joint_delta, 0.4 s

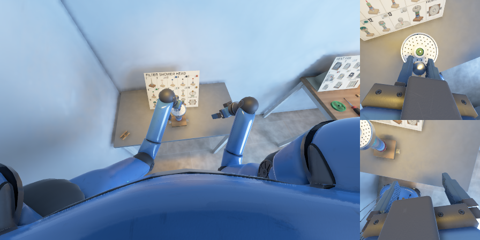R joints 22 1 129 18 -109 -33, 459 -299 275, 41 15 -90, 34 -94 0, 94. L joints -28 19 101 1 -95 -2, 555 -42 250, 36 -21 -91, -51 -86 0, 31. Torso joints 797. Base. Camera 97 -8 905, 48 -6 -88, -12 -99 0

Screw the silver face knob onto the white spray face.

R497503495498501501500 L504551377502571496490 B497500500
